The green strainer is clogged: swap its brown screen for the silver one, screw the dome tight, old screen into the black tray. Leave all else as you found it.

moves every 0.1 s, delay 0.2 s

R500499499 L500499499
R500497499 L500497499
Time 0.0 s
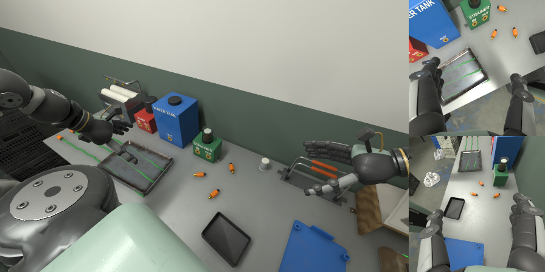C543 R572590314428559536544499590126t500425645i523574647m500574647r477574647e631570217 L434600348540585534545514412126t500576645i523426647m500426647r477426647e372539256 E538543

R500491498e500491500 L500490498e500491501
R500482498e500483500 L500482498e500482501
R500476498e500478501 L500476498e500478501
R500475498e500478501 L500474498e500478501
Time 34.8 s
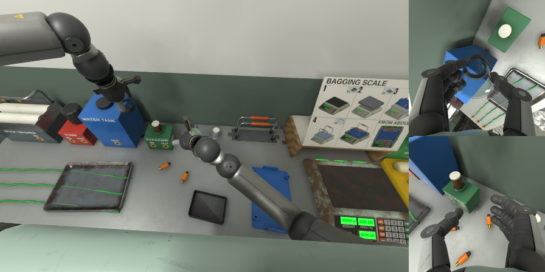C555 R474639353455557568583499555052t500464645i523534646m500534646r477534646e570632261 L418609370486589544531546417051t500533645i523473646m500464647r477472646e376527291 E503554

R471499510500495500500 L474489495517500506500
R482499506500497500500 L483492496511500504500
R493498503 L493495498e494512489
L499498499
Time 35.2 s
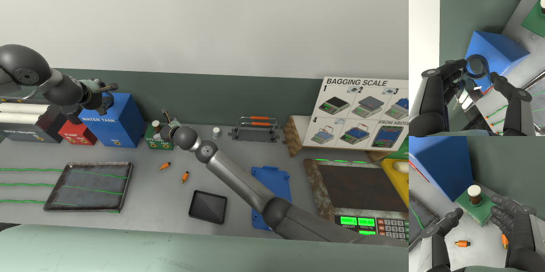C555 R456639360449559563578500563052t500464645i523534646m500534646r477534646e554629270 L402603368477567570524574437051t500533645i523473646m500464647r477472646e362538271 E503554

hold
hold
hold
R499500499
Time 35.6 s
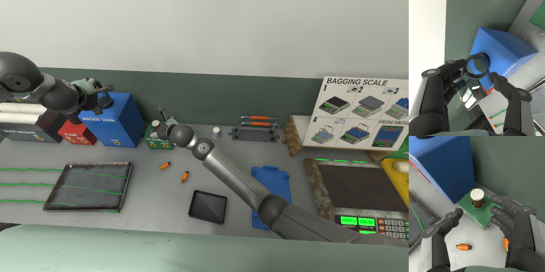C555 R453639361449559563577500563052t500464645i523534646m500534646r477534646e552628271 L399602368476564573523577440051t500533645i523473646m500464647r477472646e360541268 E503554

R494506506
R489513514t500501500i500499500m500499500r500498500
R487516518t500503500r500499500
R486515517t500507499i500497500m500497500r500497500
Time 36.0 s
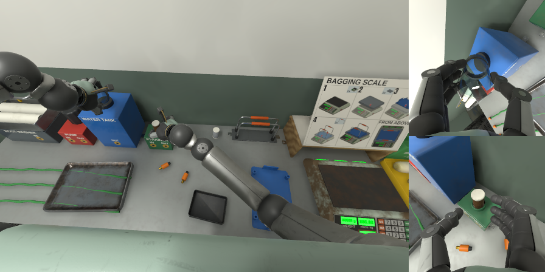C555 R452640362449559563577500563052t500464645i523534646m500534646r477534646e551627272 L399602368476564573523577440051t500533645i523473646m500464647r477472646e360541268 E503554

R488513515t500503500
R491510511t500505500i500494500m500494500r500494500
R496506505t500506500i500492500m500492500r500492500
R499501501t500506500i500489500m500489500r500489500
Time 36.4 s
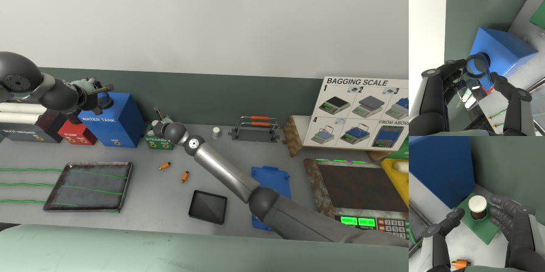C555 R446647370449559563577500563046t500468645i523532646m500532646r477532647e545624276 L399602368476564573523576440051t500533645i523473646m500464647r477472646e360541268 E503554

Ri500495500m500495500r500495500
Rt500505500i500495500m500501500r500495500
Rt500502500i500500499m500499500r500499500
Rt500507498i500498499m500495499r500497499
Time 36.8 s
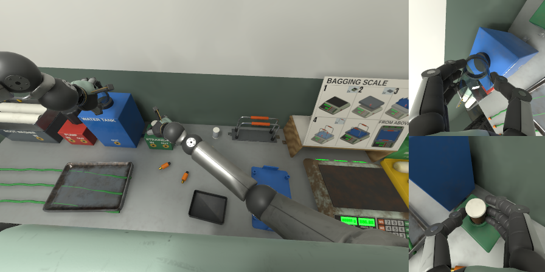C555 R444649372449559563577500563034t500473645i523523646m500524647r477523647e543623277 L399602368476564573523577440051t500533645i523473646m500464647r477472646e360541268 E503554

Rt500510497i500495499m500491498r500496499
Rt500511496r500495498
Rt500512497i500493499m500490498r500494499
hold
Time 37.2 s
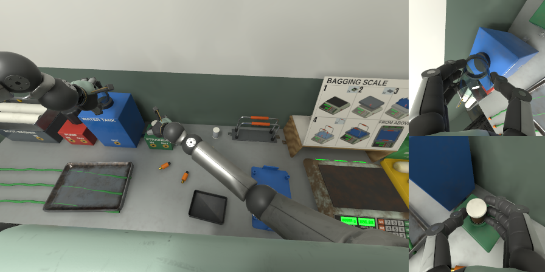C555 R444649372449559563577500563032t500475644i523522646m500525647r477521646e543623277 L399602368476564573523577440051t500533645i523473646m500464647r477472646e360541268 E503554

Rt500511497m500489497
R502498499
Rt500512496
hold
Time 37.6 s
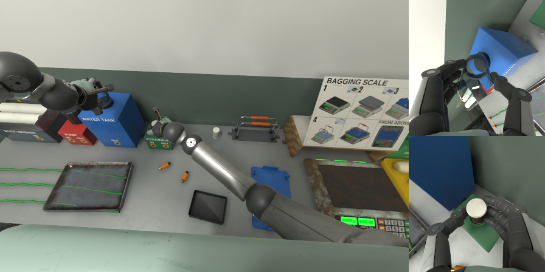C555 R444649372449559563577500563031t500476645i523520646m500524647r477520646e543623277 L399602368476564573523577440051t500533645i523473646m500464647r477472646e360541268 E503554

hold
R501488499e500496504
R502477498e500496505
R505470493e501499501
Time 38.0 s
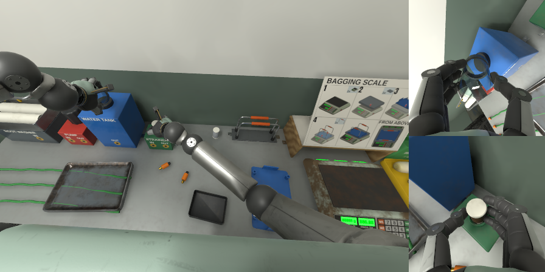C555 R445649372449559563577500563031t500476645i523520646m500524647r477520646e543623277 L399602368476564573523576440051t500533645i523473646m500464647r477472646e360541268 E503554

R511471485e505504495
R521482472499499500500e516512485
R530496460
R535505455499499500500 L502498498
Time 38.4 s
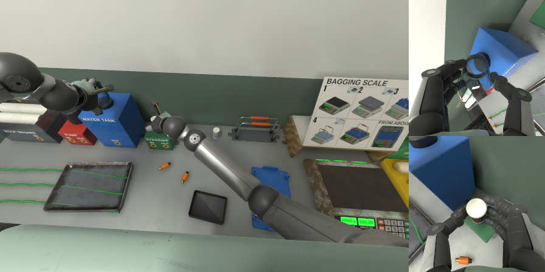C555 R448637367449559563577500563031t500476645i523520646m500524647r477520646e545624277 L399602368476564573523576440051t500533645i523473646m500464647r477472646e360541268 E503554

R536507453499498499500
R535508453e537513466
R535508453499499499500e540509467
R536508452e541506465
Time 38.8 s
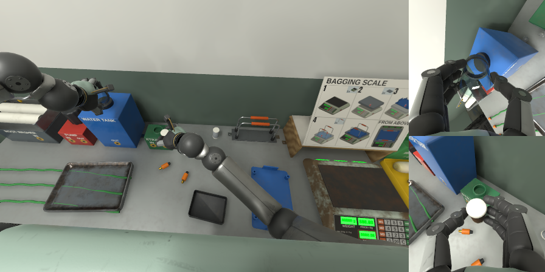C555 R462639348448560560576500565031t500476645i523520646m500524647r477520646e558632263 L399602368476564573523577440051t500533645i523473646m500464647r477472646e360541268 E503554

R535509453499498500500e542502465
R534510453499498500500
R534512454499499499500
R534516454499499499500
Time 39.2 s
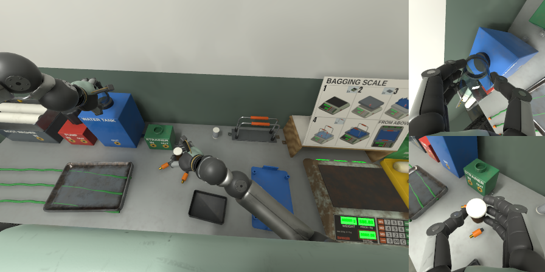C555 R477643328447561559574501567031t500476645i523520646m500524647r477520646e577634248 L399602368476564573523576440051t500533645i523473646m500464647r477472646e360541268 E503554

R533519454
R532522455500499500500
R531524457
R529525462
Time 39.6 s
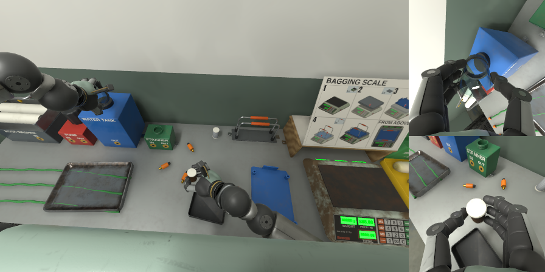C555 R491650308447563557573501568031t500476645i523520646m500524647r477520646e597629231 L399602368476564573523577440051t500533645i523473646m500464647r477472646e360541268 E503554

R525524468
R518519476
R511513484
R505506492
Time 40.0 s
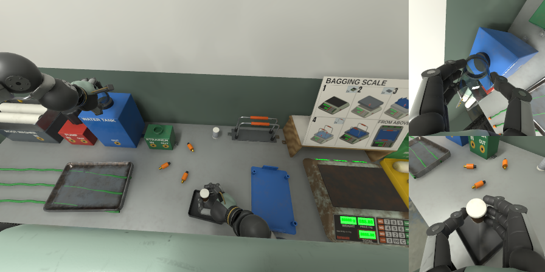C555 R503661292447563557573500568031t500476645i523520646m500524647r477520646e610619216 L399602368476564573523577440051t500533645i523473646m500464647r477472646e360541269 E503554

hold
R501500499
hold
hold
hold
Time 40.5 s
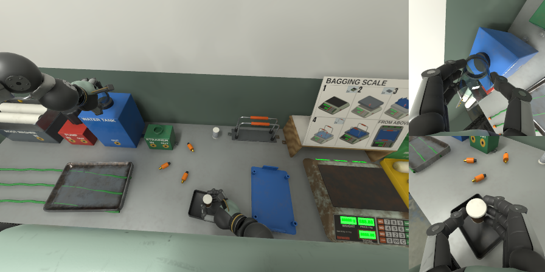C555 R505664289447563557573500568031t500476645i523520646m500524647r477520646e613616212 L399602368476564573523576440051t500533645i523473646m500464647r477472646e360541269 E503554

hold
R500500500
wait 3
R502510499
R502521499e500500504
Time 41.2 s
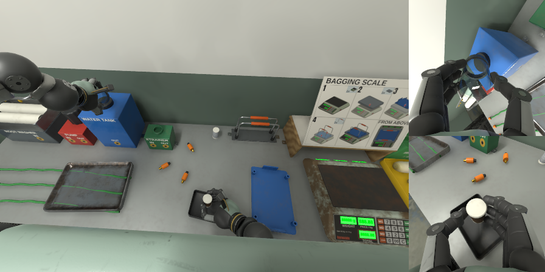C555 R505664290447563557573500568031t500476645i523520646m500524647r477520646e613616213 L399602368476564573523576440051t500533645i523473646m500464647r477472646e360541269 E503554

R501522499501500501500e499501504
R501518499
R501516498
R500513499
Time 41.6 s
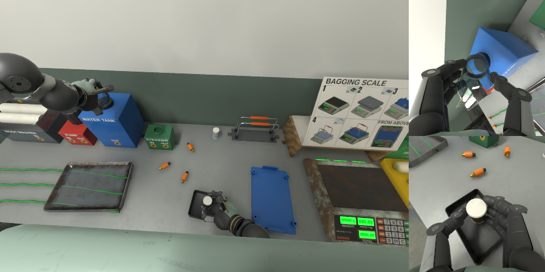C555 R505672290446562557573500568031t500476645i523520646m500524647r477520646e613617214 L399602368476564573523577440051t500533645i523473646m500464647r477472646e360541269 E503554

R500508499
hold
hold
hold
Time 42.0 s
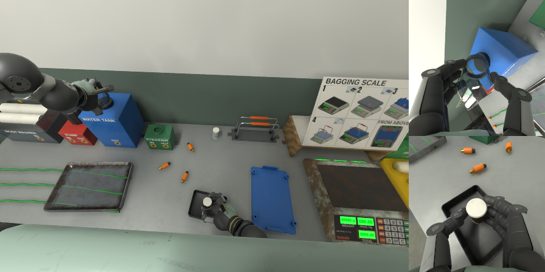C555 R505676290446561558573500568031t500476644i523520646m500524647r477520646e612618214 L399602369476564573523577440051t500533645i523473646m500464647r477472646e360541269 E503554

R501503498t500506498i500498499m500495498r500498499
R501502498t500501500i500500501m500500501r500500501
Rt500499500i500501500m500501500r500501500
R501502499r500501500
Rt500499500i500501500m500501500r500501500
R501498499t500499500i500501500m500501500r500502500
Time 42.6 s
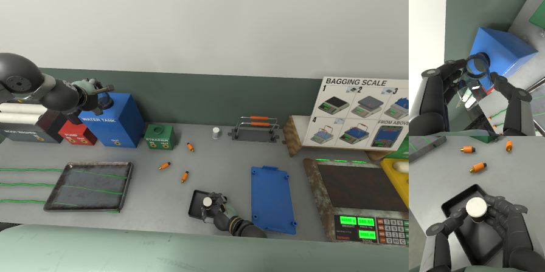C555 R505676290446562557573500568033t500475645i523522647m500526647r477521647e612618214 L399602369476564573523576440051t500533645i523473646m500464647r477472646e360541269 E503554

R501489499t500495500i500506500m500505500r500505500
R501478499t500490500i500510500m500507500r500511500
R501468500i500511500m500508500r500511500
R501463504500501500500m500505500 Lt500475492i500509498m500522494
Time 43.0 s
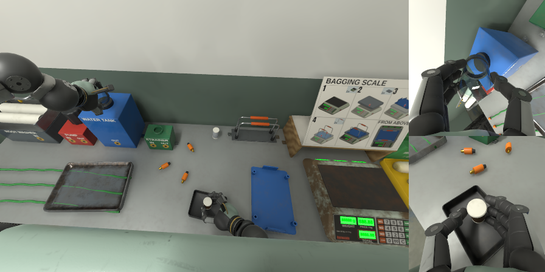C555 R505673290446562557573500568038t500472645i523525647m500528647r477524646e612617213 L399602368476564573523576440051t500533645i523473646m500464647r477472646e360541269 E503554

R503467517500504500500t500497500
R505476531501508500500r500502500
R506485543501511501500e486515518
R507492551501512501500e482518524
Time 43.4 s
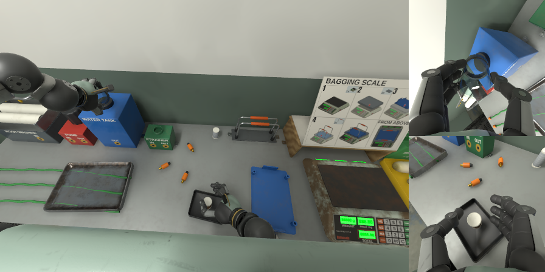C555 R506659295449562560576500565051t500465645i523534647m500534647r477533647e613617214 L399602369476564573523577440051t500533645i523473646m500464646r477472646e360541269 E503554

R508495555501513500500e478519525
R508497553501513500500e475518524
R508499553501514500500e473517524
R508501553501514500500t500498500i500501500r500501500e471516526
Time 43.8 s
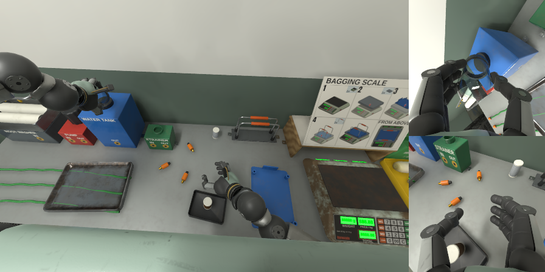C555 R509656318460561569587500550052t500465645i523534647m500534647r477534647e605624223 L399602368476564573523576440051t500533645i523473646m500464646r477472646e360541268 E503554

R508502553501513500500e471513528
R508505554501513501500e470512530
R508508553501513501500r500501500e469509531
R508510552501513500500e468506532
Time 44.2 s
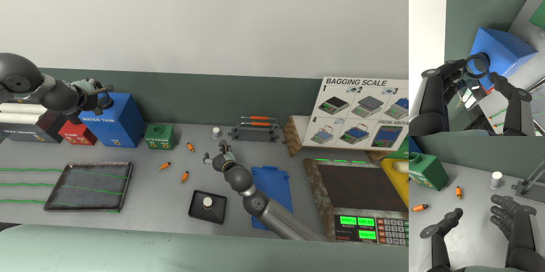C555 R513657342475560576595500531053t500464645i523535647m500534647r477534647e593631235 L399602368476564573523577440051t500533645i523473646m500464646r477472646e360541268 E503554

R507510547501513500500e470503531
R506510540501511500500e474501528
R505508529501508500500e481500521
R503506519501505500500
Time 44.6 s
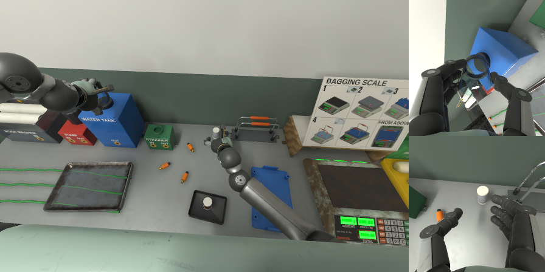C555 R516661364490559580599500512053t500463645i523535647m500534647r477535646e580633248 L399602368476564573523576440051t500533645i523473646m500464646r477472646e360541268 E503554

R502503508
hold
hold
hold
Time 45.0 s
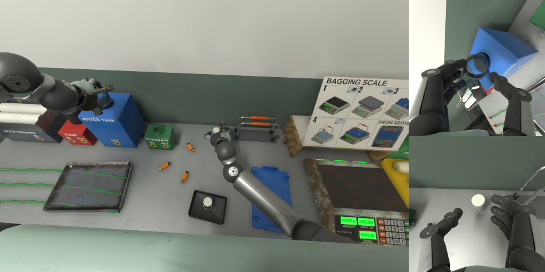C555 R518664372495558581600500506053t500463645i523535647m500534647r477535646e575633254 L399602368476564573523576440051t500533645i523473646m500464646r477472646e360541268 E503554

R501510504t500501500i500499500r500499500
R501521511i500498500m500498500r500498500
R501523516501501500500t500502500i500499500r500499500
R501520518t500506499i500497499m500496499r500497499
R500516517t500503500i500497500r500497500e491496514
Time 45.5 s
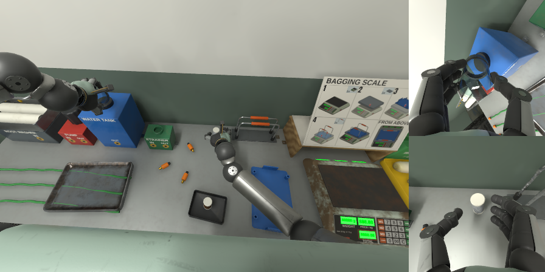C555 R518668374495558581600500506053t500464645i523534647m500534647r477534647e573633255 L399602368476564573523577440051t500533645i523473646m500464646r477472646e360541268 E503554

R500511514t500505500i500494500m500494500r500494500
R501506508t500507500i500491500m500492500r500492500
Rt500510500i500489500m500490500r500490500
Rt500509500i500495500m500495500r500496500
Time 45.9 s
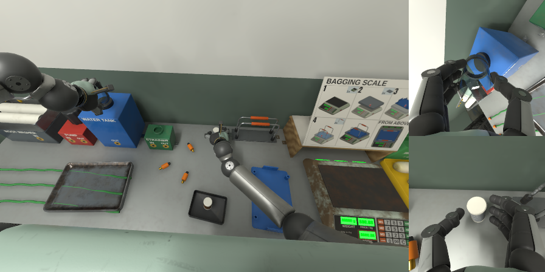C555 R518676381496557582600500505046t500467644i523532646m500531646r477532646e569632260 L399602368476564573523576440051t500533645i523473646m500464646r477472646e360541268 E503554

Rt500504500i500495500m500495500r500496500
Rt500501500i500499500m500498500r500500501
Rt500505498i500497499m500495498r500498499
Rt500510497i500496499m500493498r500496499
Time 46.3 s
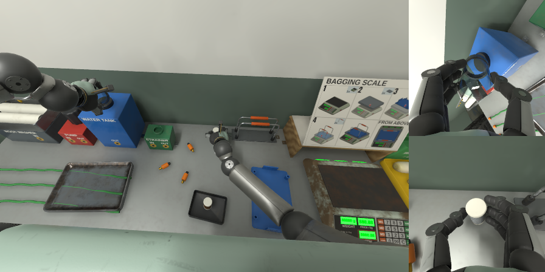C555 R518677383496557582600500505033t500474645i523522647m500524647r477523646e568632260 L399602368476564573523577440051t500533645i523473646m500464646r477472646e360541268 E503554

Rt500512496i500495498m500492497r500495498
R500497499t500512497i500494499m500491498r500495499
R500487499m500490498
R498475499500499500500
R490465498500496500500
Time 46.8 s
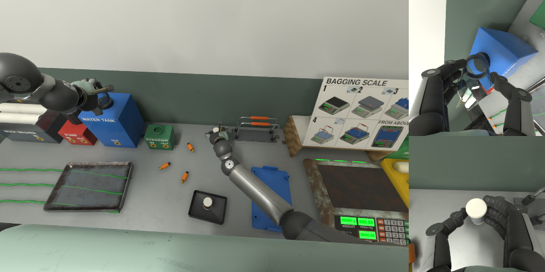C555 R518677383496557582600500505031t500476644i523520646m500524647r477521646e568632260 L399602368476564573523576440051t500533645i523473646m500464646r477472646e360541268 E503554

R479458496500493500500i500495498m500490497e501497508
R468455494499490500500e497496511
R460457494499487500500e490497512
R454460493499486500500
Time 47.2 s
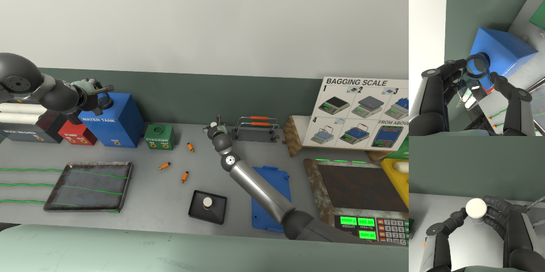C555 R512663382491558581599500511031t500476645i523520646m500524647r477520646e569632261 L399602368476564573523577440051t500533645i523473646m500464646r477472646e360541268 E503554

R452465492499486499500
R448471492499486499500
R446478491499486500500e469494511
R443482491499485500500e467492512
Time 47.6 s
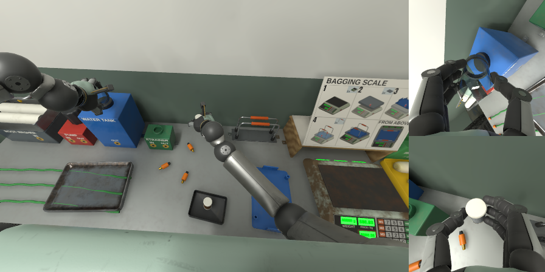C555 R492645379476559577595499531031t500475645i523520646m500524647r477520646e563630266 L399602368476564573523576440051t500533645i523473646m500464646r477472646e360541268 E503554

R444486491499486500500e465491511
R444487491499487500500e464489511
R446489491499487500500e473485517
R456498493500490500500e487484521
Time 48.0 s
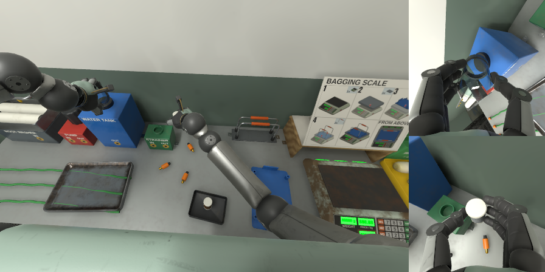C555 R470639377462561570588499548031t500475645i523520646m500524647r477520646e549627271 L399602368476564573523577440051t500533645i523473646m500464646r477472646e360541268 E503554

R470507495500493501500e493488515
R483513496e494494507
R491514497
R497509498
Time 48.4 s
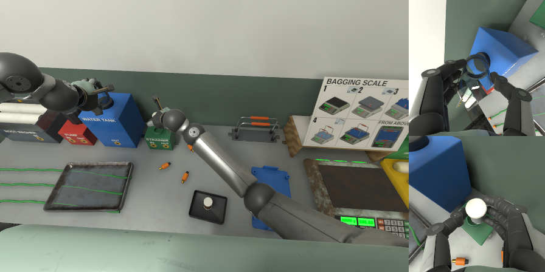C555 R447637373451561562578500563031t500475645i523520646m500524647r477520646e541622278 L399602368476564573523577440051t500533645i523473646m500464646r477472646e361541268 E503554

R500502499500500500500
hold
hold
hold
